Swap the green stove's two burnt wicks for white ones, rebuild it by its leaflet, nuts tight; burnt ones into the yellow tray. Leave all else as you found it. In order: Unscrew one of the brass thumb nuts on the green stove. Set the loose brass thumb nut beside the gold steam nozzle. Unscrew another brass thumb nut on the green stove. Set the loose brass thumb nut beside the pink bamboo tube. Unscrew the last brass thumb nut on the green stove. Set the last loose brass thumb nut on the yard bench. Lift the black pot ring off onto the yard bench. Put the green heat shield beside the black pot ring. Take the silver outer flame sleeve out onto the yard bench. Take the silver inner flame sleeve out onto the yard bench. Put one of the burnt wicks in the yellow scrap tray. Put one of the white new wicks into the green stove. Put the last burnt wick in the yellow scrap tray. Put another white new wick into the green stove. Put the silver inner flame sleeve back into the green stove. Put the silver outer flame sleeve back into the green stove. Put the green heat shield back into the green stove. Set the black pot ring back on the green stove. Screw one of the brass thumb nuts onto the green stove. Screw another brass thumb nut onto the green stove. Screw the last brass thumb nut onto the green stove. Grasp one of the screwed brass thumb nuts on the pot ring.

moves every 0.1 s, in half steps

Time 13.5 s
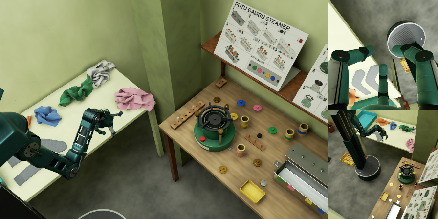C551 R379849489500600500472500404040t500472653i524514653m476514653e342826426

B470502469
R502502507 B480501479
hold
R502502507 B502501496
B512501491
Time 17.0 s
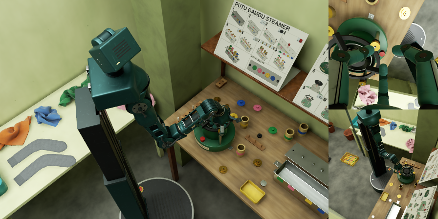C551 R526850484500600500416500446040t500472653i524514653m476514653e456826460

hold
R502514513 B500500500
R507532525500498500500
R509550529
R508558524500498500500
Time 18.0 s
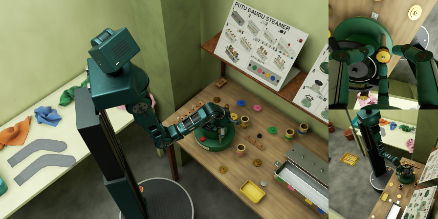C551 R527864489500600500416500445040t500472653i524514653m476514653e453827460

hold
Rt500506500i495497500m505497500
Rt500512500i490494500m510494500
Rt500506498i492495497m508495497
R500500500t500521489i473485484m527485484
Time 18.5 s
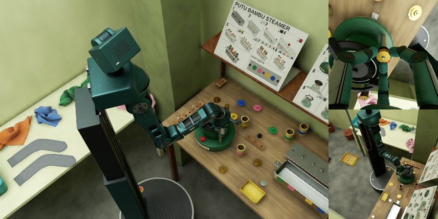C551 R527864489500600500416500445023t500480652i517510652m483510652e453827460

Rt500509496i490494495m510494495
Rt500525488i471483481m528484481
Rt500533479i461478467m539477467
Rt500533478i461478466m539477466
R499498501500484500500t500536474i458476460m543475459
R499498501500458500500
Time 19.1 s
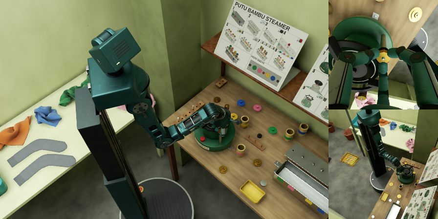C551 R528864489500600500421500439019t500483651i515509651m484510651e454827460

R499498501500434500500
R499498501501416501500t500538470i456475453m546474452
R497498500501408501500t500535475i459477461m543475460
R497498500500406500500m543475459
R497498500500412500500t500538471i456475454m546473452
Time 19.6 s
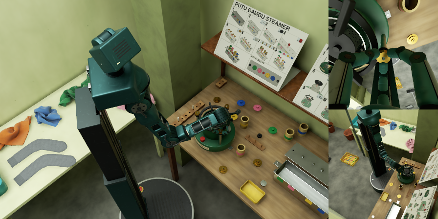C551 R528864490500600500486500401019t500484651i515509651m483510651e462825459

R499496499500420500500t500541466i454473446m548472445
R499496499501442501500
R499496499500472500500i454474447
R499496499500494500500t500539469i455475450m547473448
Rt500536474i458476458m545474456
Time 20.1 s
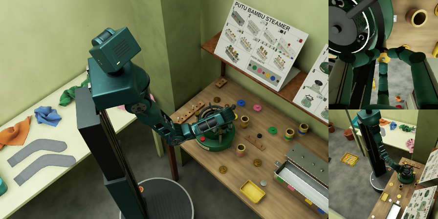C551 R528864490500600500520500402018t500484650i515509651m483510651e468823460

Rt500531479i462479466m541476464
Rt500517491i478488486m524486486
Rt500501500i499500500m501500500
R499496499t500499500i501500500m499500500
Rt500499499
R500498492500508500500t500499499i500500499m499500499
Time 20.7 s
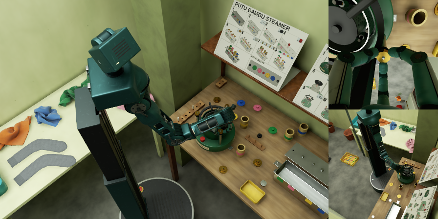C551 R528863490500600500520500402024t500480652i518510652m481511652e468822460

R500496482500522500500t500499499i501500499m499501499
R490496475500532500500t500494500i506504500m495503500
R473496473500536500500t500495500i507504501m495503501
R466500469500536500500t500497499
R471502460500536500500t500501499
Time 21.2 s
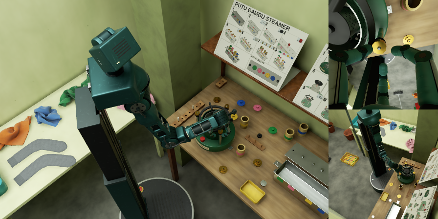C551 R524862486500600500497500400039t500469653i523513652m477513652e460825458

R488502460499538501500m499501500
R506502463497538500500t500505499
R524502476499538499500t500505499
R536502492499538499500t500503500
R532502512500536500500
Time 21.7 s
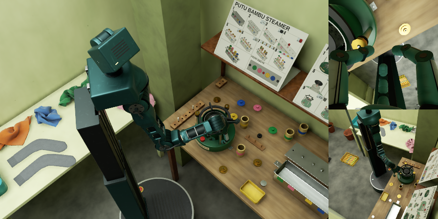C551 R525863478500600500462500408038t500473651i524514652m476514652e456826456

R520500531500536500500t500499501
R505500542499530499500
R488498546499520499500
R472500540500510500500t500495501
R456504522t500496501
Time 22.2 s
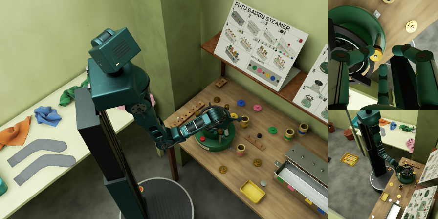C551 R527862486501600500442500419039t500472652i524514652m476514652e455827458

R452506500t500497501
R458506475t500500501
R477504460
R499502450t500505499
R523502456t500506499
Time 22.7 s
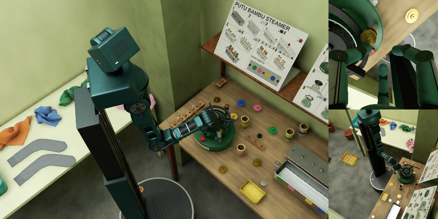C551 R517862483500600501443500418042t500468654i524514652m476514652e447828456

R546502469t500506499
R549502496
R539502522
R521500540
R495498547t500497500
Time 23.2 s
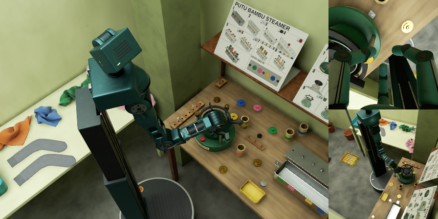C551 R528863482500600500442500419036t500476652i524514652m476514652e456826457

R474498538t500495501
R457502521t500496501
R453504498
R459504474
R475500459t500504499
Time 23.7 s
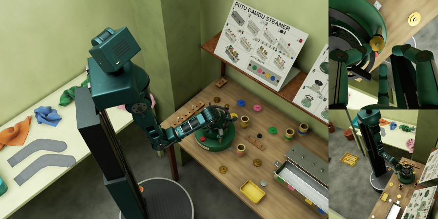C551 R520863486500600500442500419043t500466654i524514652m476514652e449828457

R496500451t500507498
R523500456t500508498
R546500469t500507498
R549500496
R539502522t500499500
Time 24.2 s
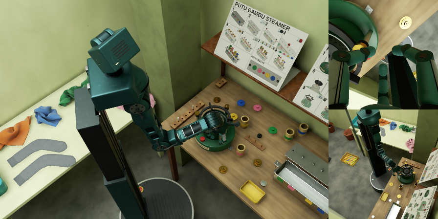C551 R525863479500600500442500418037t500476651i524514652m476514652e453827456

R519500539t500497501
R495500544t500497501
R474500538t500495502
R455502524t500496501
R450502498
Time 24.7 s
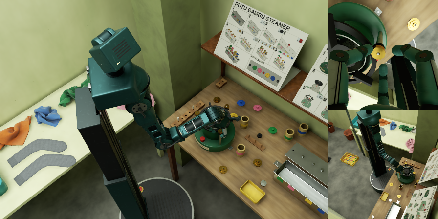C551 R524863488500600500442500419042t500468653i524514652m476514652e453827458

R458502475t500503499
R475500459t500505499
R499500450
R522500458t500507498
R544500475t500503499
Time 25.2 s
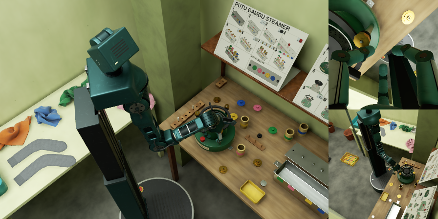C551 R520862480500600500442500418038t500473652i524514652m476514652e449828456

R544502499
R537502522t500498501
R516500539
R495498547t500495502
R485500540t500494502
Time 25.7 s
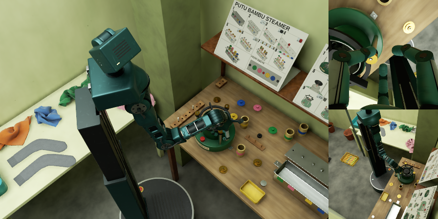C551 R528863483501600499442500419037t500475652i524514652m476514652e456826458

Rt500496501
hold
Rt500501499
Rt500502499
hold
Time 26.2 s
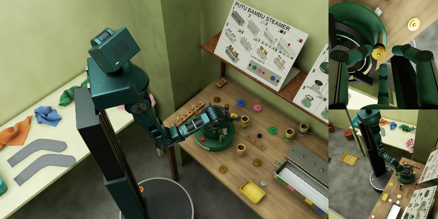C551 R526863487500600500442500419041t500469653i524514652m476514652e455827459

Rt500503499
hold
Rt500503499
R500500497
Rt500504499
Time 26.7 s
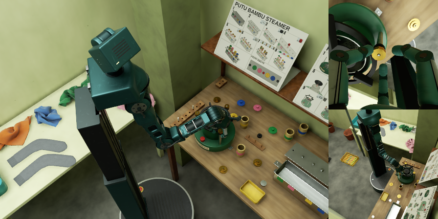C551 R526863487500600500442500418040t500470653i524514652m476514652e455827458

hold
R497500500
R482500500
R464500498t500504499
R459500482t500505499
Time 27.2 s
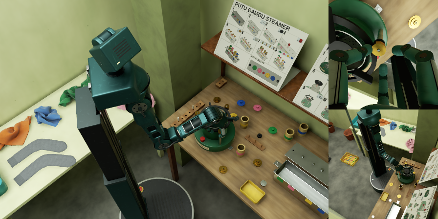C551 R522863488500600500442500419042t500468653i524514652m476514652e452827458

R464500465t500507499
R485500451t500509498
R510500450t500510497
R534500466500502500500
R545502489t500498500
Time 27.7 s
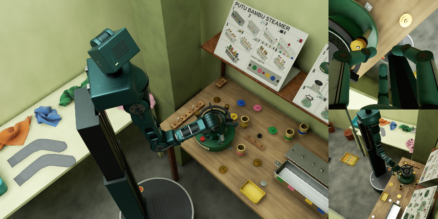C551 R522863478500600500442500419036t500477651i524514652m476514652e450828456

R540502515t500495501
R527500535
R505498542
R487498542t500497501
R465500530t500497501
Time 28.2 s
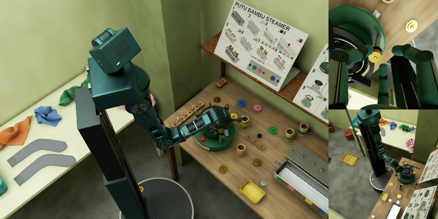C551 R527863485500600500441500419040t500470652i524514652m476514652e456826458

R453502514
R451502488t500503500
R461500465t500506499
R482500449
R508500443t500508498
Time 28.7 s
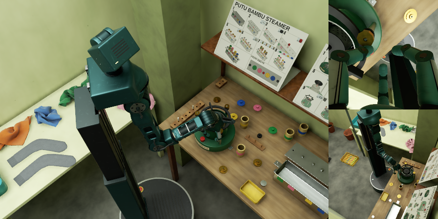C551 R518863481500600500442500418039t500472653i524514652m476514652e447828456

R539500460t500505498
R556502488t500501499
R555500523t500498500
R538498545
R504498547t500498501
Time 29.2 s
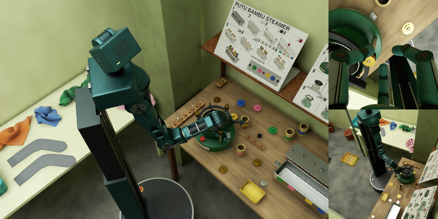C551 R530863483500600500442500419039t500472652i524514652m476514652e457826457

R472500537
R456500522
R452500508
R458500487t500504499
R466500466t500506498
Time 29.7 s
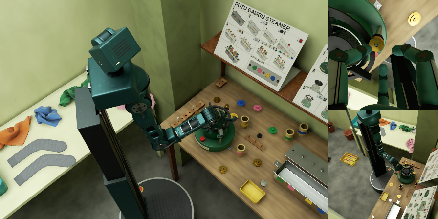C551 R520863486500600500442500419043t500467654i524514652m476514652e450828457

R483500450t500508498
R507500444
R538500461
R556500488t500499500
R555500523t500498500
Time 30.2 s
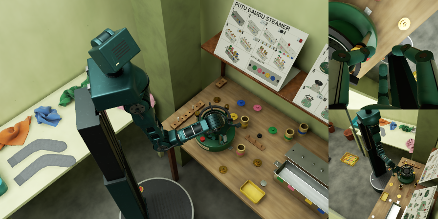C551 R526863478500600500442500419038t500474652i524514652m476514652e453827456

R539500543
R505500548
R477498538
R480498528
R500500521
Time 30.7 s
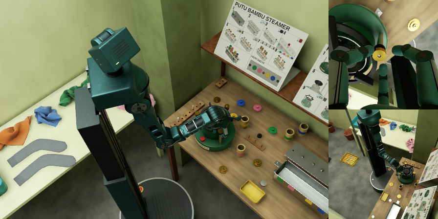C551 R527862488500600500442500419039t500472652i524514652m476514652e456826459

R509502514t500500501
hold
R501500501
hold
hold
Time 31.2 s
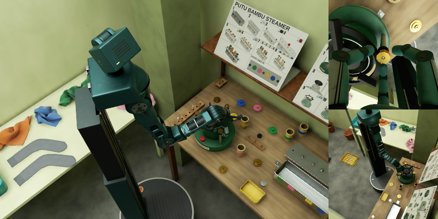C551 R528863489500600500442500419039t500471653i524514652m476514652e457826459

hold
hold
R500500500
hold
hold
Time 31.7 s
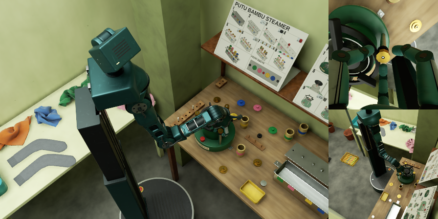C551 R528863489500600500442500419039t500471653i524514652m476514652e457826459

Rt500507499i496498500m504498500
Rt500512499i491495500m509495500
Rt500509499i493496500m507496500
Rt500505498i493496497m507496497
Rt500511494i486492492m514492492
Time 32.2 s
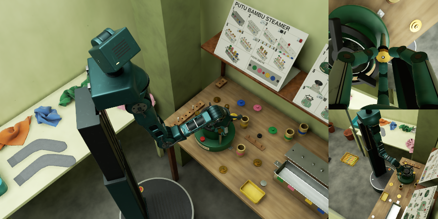C551 R527863489500600500442500419023t500480652i517510652m482510652e457826459

Rt500518490i478487485m523487485
R500500500500484500500t500519490i478487486
R500500500500454500500
R500502500500428500500
R500502500500412500500
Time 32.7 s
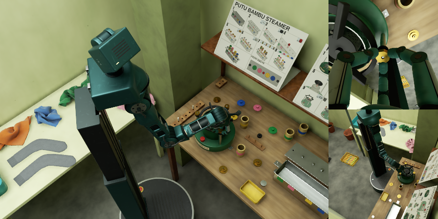C551 R527863489500600500475500403020t500481651i516509650m484509651e460825459

R500500500501410501500i480488487m521487487
R500500500501414501500
R500496500500438500500
R500492500500470500500
R500492500
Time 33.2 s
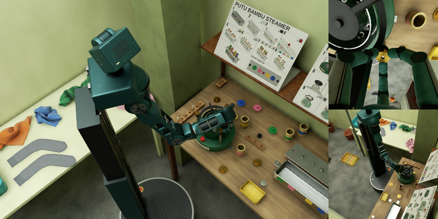C551 R527862489500600500529500404020t500481651i516509650m484509651e469822460

hold
hold
R500500500t500519490i480487488m520487487
Ri480487488m520487487
Ri480487488m520487487
Ri480487487m520486487
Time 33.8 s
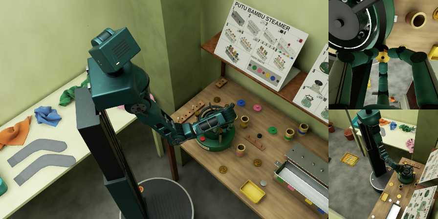C551 R527862489500600500528500404020t500481651i516509651m484509651e470822460

Ri480487487m520486487
Ri480487487m520486487
Ri480487487m520486487
Ri480487487m520486487
Ri480487487m520486487
R500496503i480487487m520486487
R500482503500508500500i481486487m520486487
R500470497500516500500i481486487m520486487
R503470479500524500500i481486487m520486487
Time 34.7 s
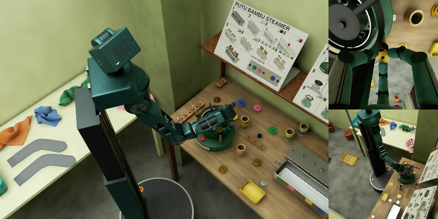C551 R528858489500600500521500402020t500481651i516509651m484509651e470822460

R509484454499530501500i481486487m520486487
R515514430500530500500i481486487m519486487
R517546413500526500500i481486487m519485487
R516570407500522500500i481486487m519485487
R516580410500520500500i481486487m519485487
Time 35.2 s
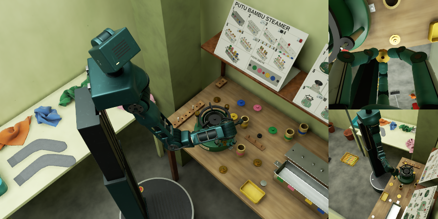C551 R531867469500600501497501400020t500481651i516509651m484509651e467823454

R514586416499520499500t500520489i481486487m519485487
R514586419499518499500i481486487m519485487
R514586419499516499500i481486487m519485487
R514586419499518499500i481486487m519485487
R511590421499518499500i481486487m519485487
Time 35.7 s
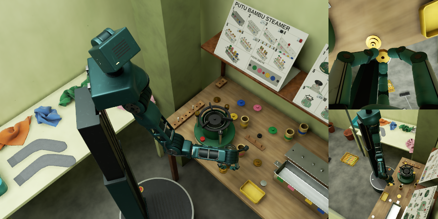C551 R535890447500600501480500402020t500481651i516509651m484509651e467823447

R512590427499518499500i481486487m519485487
R507582450499518499500i481485487m519485487
R504566474499516499500i481485487m519485487
R502546491499510499500i482485487m519484487
R501528499499506499500i482485487m519484487
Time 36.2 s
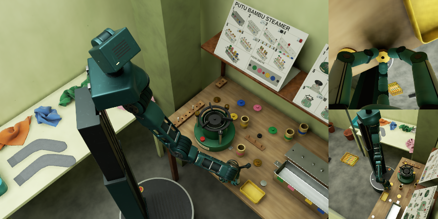C551 R536907438500600500468500405020t500481651i516509651m484509651e475818441

Ri482485487m519484487
Ri482485488m519484487
R500502500i482485488m519484487
Ri482485488m519484487
Ri482485488m519484487
Rt500515492i486489491m515488491
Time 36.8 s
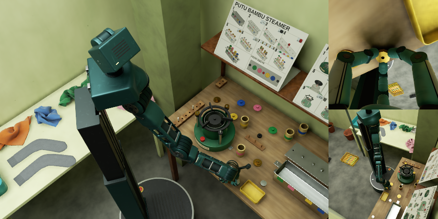C551 R536909438500600500467500406020t500481651i516509650m484509651e476818440

R500500500t500505498i495496498m505496498
Rt500499500i501500500m499500500
R500500500t500499500
Rt500498500i501501500m499501500
Rt500498500i501501500m499501500
R501496501t500495500i504502500m496502500
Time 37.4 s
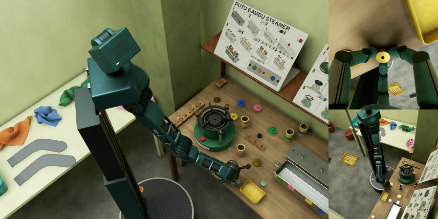C551 R536908438500600500467500406027t500478651i518511651m481511651e476818440

R500474503500504500500t500495501i505503501m495503501
R500448506500506500500t500496501i505503501
R502428528500508500500t500497501m497502501
R506418556500510500500
R509416580500510500500
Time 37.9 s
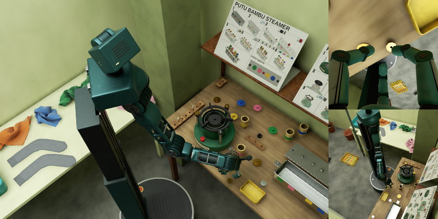C551 R537892446500600500461500408038t500472653i524514652m476514652e468822445

R511418593501510501500
R511420599501512501500
R512422600501512501500
R511422601500510500500
R510422600500510500500
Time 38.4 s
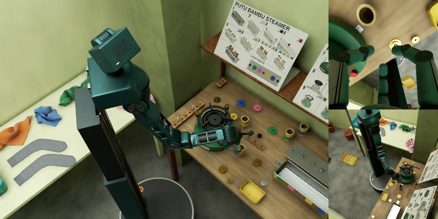C551 R540872471500600499452499412038t500472653i524514652m476514652e466824454

R508426602500512500500
R507430603501514501500
R504438609503516500500
R503450613501516499500
R501468619500514500500
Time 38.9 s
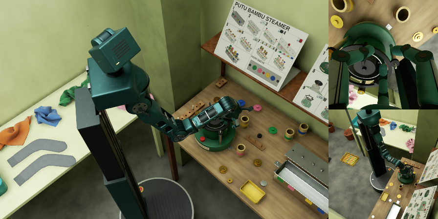C551 R541856497500600500442500419038t500472653i524514652m476514652e471821464

R497484623501514501500
R495498625500514500500
R495508619501512499500
R498522592501510499500
R499534561501508499500
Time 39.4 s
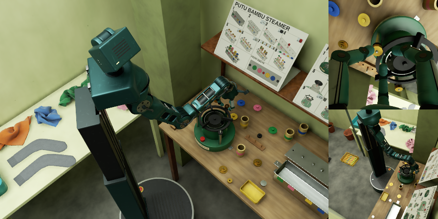C551 R541858529500600499432499426039t500472653i524514652m476514652e476815479

R499538528501506499500
R499536507
R500522497
R500508497
hold
